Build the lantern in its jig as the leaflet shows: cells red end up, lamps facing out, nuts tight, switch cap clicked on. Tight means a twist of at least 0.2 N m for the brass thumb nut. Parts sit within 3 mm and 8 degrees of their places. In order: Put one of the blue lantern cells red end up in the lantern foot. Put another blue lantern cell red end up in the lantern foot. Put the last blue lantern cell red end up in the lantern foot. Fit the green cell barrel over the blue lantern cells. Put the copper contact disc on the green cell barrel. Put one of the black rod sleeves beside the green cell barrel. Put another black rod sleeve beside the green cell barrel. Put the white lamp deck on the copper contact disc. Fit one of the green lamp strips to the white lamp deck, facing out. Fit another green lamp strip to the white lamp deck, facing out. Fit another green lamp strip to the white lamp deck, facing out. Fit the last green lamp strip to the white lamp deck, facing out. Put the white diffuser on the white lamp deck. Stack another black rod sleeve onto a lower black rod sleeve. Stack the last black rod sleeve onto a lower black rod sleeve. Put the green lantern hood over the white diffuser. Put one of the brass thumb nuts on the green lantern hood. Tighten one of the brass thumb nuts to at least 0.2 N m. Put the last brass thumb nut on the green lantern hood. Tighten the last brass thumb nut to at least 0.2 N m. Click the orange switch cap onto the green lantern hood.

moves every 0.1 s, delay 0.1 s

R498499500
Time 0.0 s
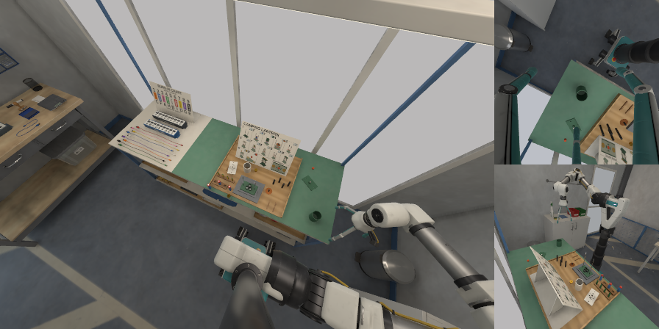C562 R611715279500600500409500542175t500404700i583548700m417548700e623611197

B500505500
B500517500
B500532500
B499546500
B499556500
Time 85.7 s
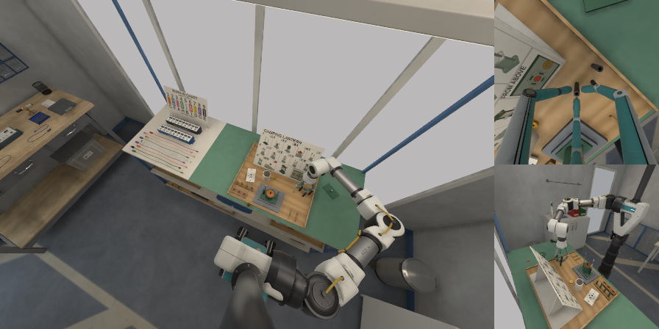C562 R586765350500600501475501403022t500482699i515509699m485509700e623671272

hold
Rt500502500i498499500m503498500
Rt500504500i496498500m505497500
Ri496498500
Rt500504500i496498500m505497500
Rt500504500i496498500m505497500
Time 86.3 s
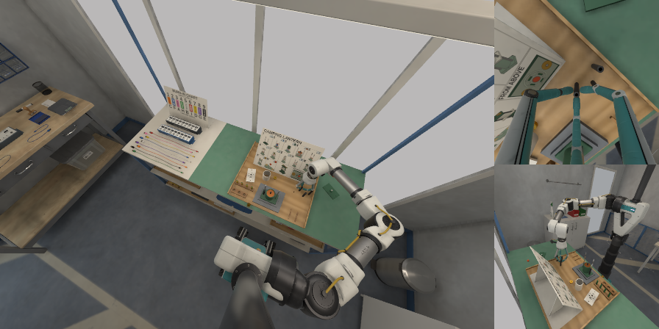C562 R586765350500600501475501403013t500486699i512507699m490506700e623671272

Rt500504500i496498500m505497500
Rt500501500i498499499m503498499
Rt500505498i493496497m508496496
R499498500t500508497i489494495m511494494
R499492500
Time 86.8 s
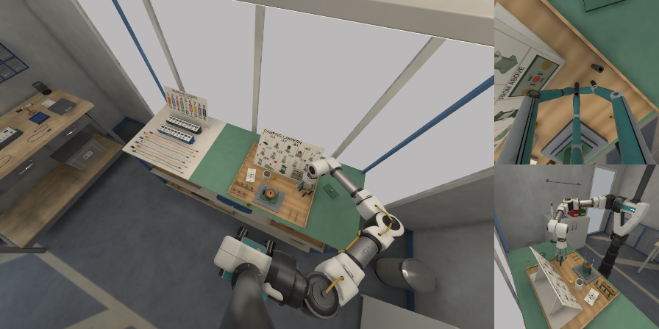C562 R586765350500600501475501403008t500489699i510506699m493504699e623671272

R498484500
R496473498500499500500
R492463496499497500500m510495497
R483454493499495500500
R473448490499493500500
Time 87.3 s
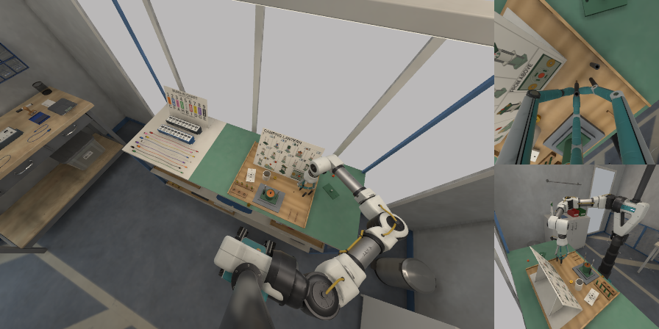C562 R584754349500600501478501402008t500489699i510506699m493504700e624666271

R465447487500492500500
R461446485500491500500
R458448484500491500500
R457450484499491500500
R455452483499491500500
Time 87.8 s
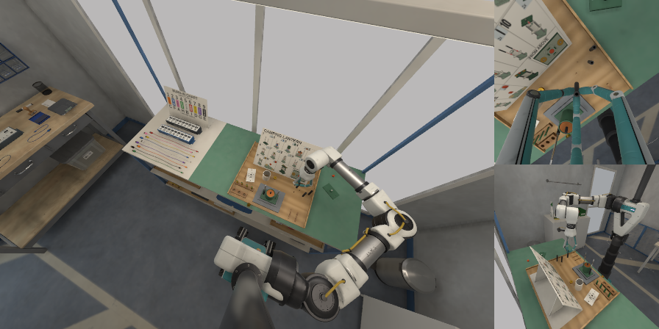C562 R568732343500600501490501401008t500489699i510506699m493504700e624657274

R455453482499491500500
R453454481499491500500e489475515
R452456481500491500500e487477517
R454463482500492500500e486480517
R458471484500493500500e485485517
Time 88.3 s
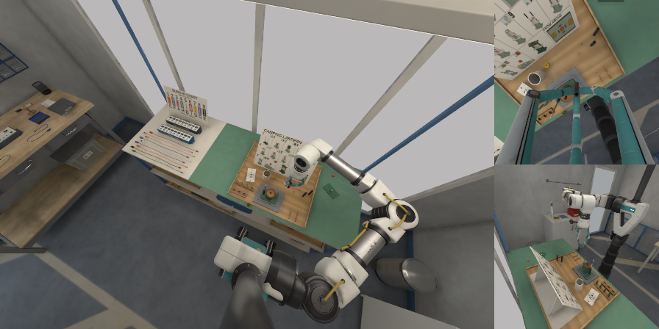C562 R550714336500600501503501400008t500489699i510506699m493504700e619648281

R467485487499494500500
R476495491i490493496m510496496
R485504494
R492508497500499501500
hold
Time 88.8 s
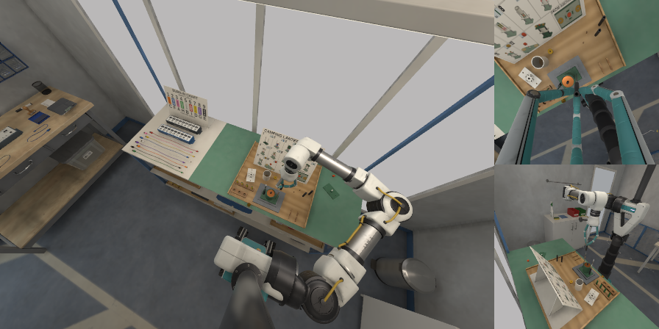C562 R541711332500600501508501400008t500489699i510505699m493505700e615645285

R499503499
Rt500504498i493496497m506497497
hold
hold
Rt500504499
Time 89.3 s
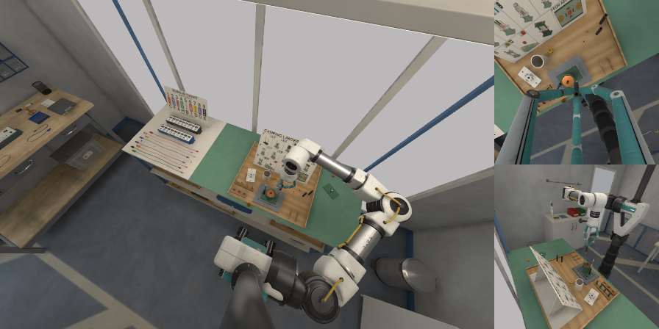C562 R541712332500600501509501400008t500489698i510505699m493505699e616646285

R498501499
R498503498
R498505498
R498505498
R498505499
